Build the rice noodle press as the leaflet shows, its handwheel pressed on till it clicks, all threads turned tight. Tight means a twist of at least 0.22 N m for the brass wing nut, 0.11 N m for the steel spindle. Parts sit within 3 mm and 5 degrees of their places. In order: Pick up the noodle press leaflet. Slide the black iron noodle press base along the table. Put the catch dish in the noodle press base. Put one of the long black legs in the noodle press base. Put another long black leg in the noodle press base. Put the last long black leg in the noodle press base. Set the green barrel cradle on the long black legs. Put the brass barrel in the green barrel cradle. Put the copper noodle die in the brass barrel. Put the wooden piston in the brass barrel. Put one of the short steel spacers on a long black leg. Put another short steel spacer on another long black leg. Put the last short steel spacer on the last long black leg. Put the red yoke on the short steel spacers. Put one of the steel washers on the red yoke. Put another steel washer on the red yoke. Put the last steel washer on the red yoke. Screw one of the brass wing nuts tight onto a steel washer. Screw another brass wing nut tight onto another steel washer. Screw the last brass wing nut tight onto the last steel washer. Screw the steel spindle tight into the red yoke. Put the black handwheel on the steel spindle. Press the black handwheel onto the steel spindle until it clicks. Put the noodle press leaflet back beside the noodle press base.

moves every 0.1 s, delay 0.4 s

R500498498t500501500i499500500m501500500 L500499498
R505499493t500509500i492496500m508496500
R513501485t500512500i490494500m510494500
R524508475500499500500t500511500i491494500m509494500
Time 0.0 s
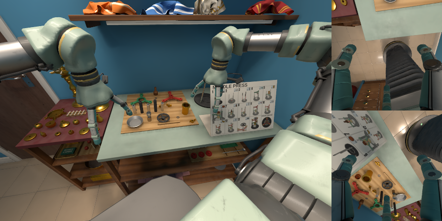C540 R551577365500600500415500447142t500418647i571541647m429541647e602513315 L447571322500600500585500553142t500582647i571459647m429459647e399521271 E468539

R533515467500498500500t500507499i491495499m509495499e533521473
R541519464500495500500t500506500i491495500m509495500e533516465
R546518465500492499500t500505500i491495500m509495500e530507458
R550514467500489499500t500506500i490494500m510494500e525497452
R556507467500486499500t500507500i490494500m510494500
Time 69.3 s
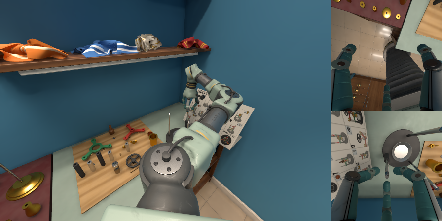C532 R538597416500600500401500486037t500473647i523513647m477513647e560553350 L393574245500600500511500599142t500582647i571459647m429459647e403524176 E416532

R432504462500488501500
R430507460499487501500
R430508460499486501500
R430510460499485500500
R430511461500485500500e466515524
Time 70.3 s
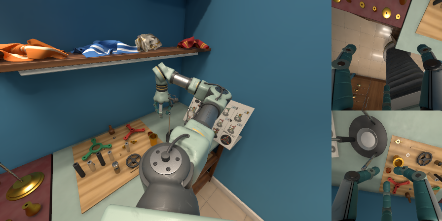C532 R491595391501600500408501461038t500473647i523513647m477513647e551554357 L393574245500600500511500599142t500582647i571459647m429459647e404524176 E416532

R431513461500485501500e436499518
R431514461500485501500e434496515
R431515461500486500500
R431516461500487500500
R433517462500488501500
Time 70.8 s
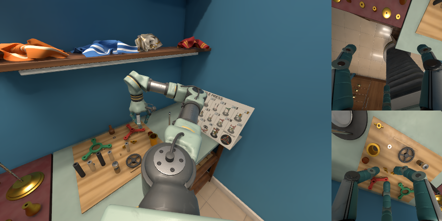C532 R465601377501600500418500443038t500473647i523513647m477513647e530558367 L393574245500600500511500599142t500582647i571459647m429459647e404523176 E416532

R436519463500489501500
R443520467500491501500e437499494
R452521471500494501500e444501493
R464520479500497501500e459503493
R478520486e472505495
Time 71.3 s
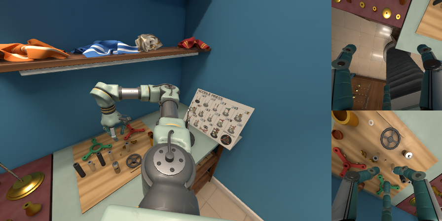C532 R432608359501600500433501426038t500473647i523513647m477513647e501556372 L393574245500600500511500599142t500582647i571459647m429459647e404523176 E416532

R489515493
R496507496
hold
hold
R501498499
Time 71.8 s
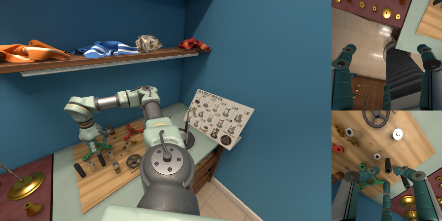C532 R413619348501600500439501420038t500473647i523513647m477513647e480558370 L394575245500600500511500599142t500582647i571459647m429459647e404524176 E416532

hold
hold
hold
R501498500
hold
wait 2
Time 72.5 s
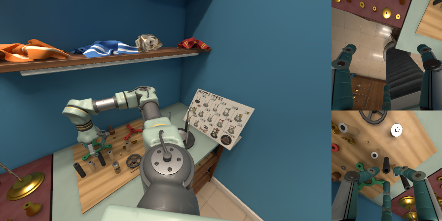C532 R411620348500600500439500420038t500473647i523513647m477513647e478558369 L394574245500600500511500599142t500582647i571459647m429459647e404523176 E416532

R501509499
R501519499
R501525499
R500522499
R500514498
R501506498
hold
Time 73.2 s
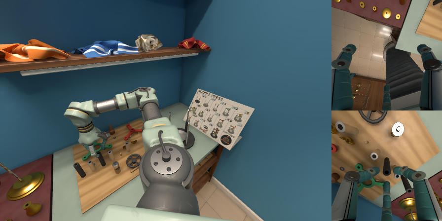C532 R411624348500600500439500420038t500473647i523513647m477513647e478559370 L394574245500600500511500599142t500582647i571459647m429459647e404523176 E416532

Rt500505500i496498500m504498500
Rt500512500i490494500m510494500
Rt500504499i495497498m505497498
Rt500502500i497499500m502498500
Rt500502499i498499499m502499499
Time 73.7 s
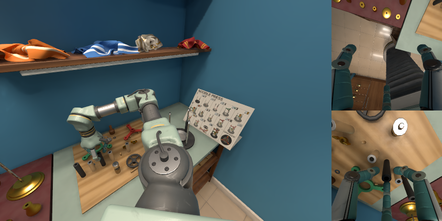C532 R411630348500600500439500420037t500473647i523513647m477513647e478561369 L394574245500600500511500599142t500582647i571459647m429459647e404523176 E416532

Rt500508498i492495497m508495497
Rt500503500i498499500m502499500
Rt500501499i498499499m502499499
Rt500505497i492496496m508496496
Rt500510495i486492492m514492492
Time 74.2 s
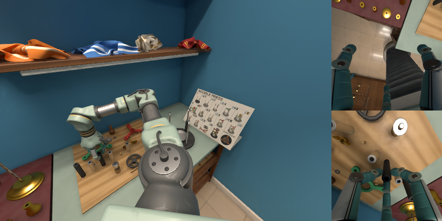C532 R411629348500600500439500420021t500482646i516509646m484509646e478561369 L394574245500600500511500599142t500582647i571459647m429459647e404523176 E416532

R501497499t500511495i486492492m514492492
R501492499
R501486499
R501479499
R501476499
R501479499
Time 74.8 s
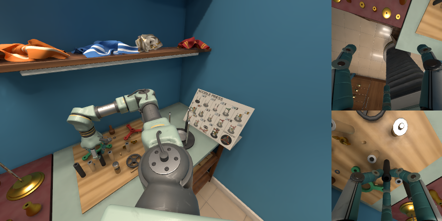C532 R411630348500600500439500420016t500484645i513508645m486508645e478561369 L394574245500600500511500599142t500582647i571459647m429459647e404523176 E416532

hold
hold
hold
hold
R509489497
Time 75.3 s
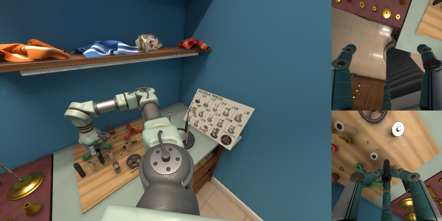C532 R411623348500600500439500420016t500484645i513508645m486508645e478559369 L394574245500600500511500599142t500582647i571459647m429459647e404523176 E416532

R519479496500499500500
R536469496500497500500
R551465499500494500500
R565463504500491500500
R571463510500489500500
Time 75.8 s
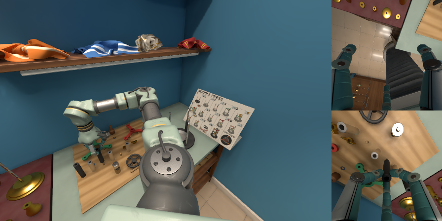C532 R412622348500600500440500420016t500484645i513508645m486508645e479559369 L394574245500600500511500599142t500582647i571459647m429459647e404523176 E416532

R574464515500487500500i488491493
R574465518500485499500
R574466520500484499500e570508490
R574466521500484499500e567506487
R574467522499484499500e569499481 Le500501501
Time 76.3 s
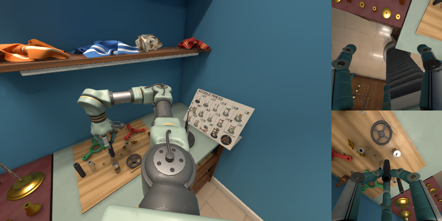C532 R432608349499600500447500415016t500484645i513508645m486508645e498556372 L394574245500600500511500599142t500582647i571459647m429459647e404523176 E416532

R574468523500483499500e571486474 Le500500502
R574468524500483499500
R574468525501483499500
R574468525500483499500
R574469525500483500500e557467454
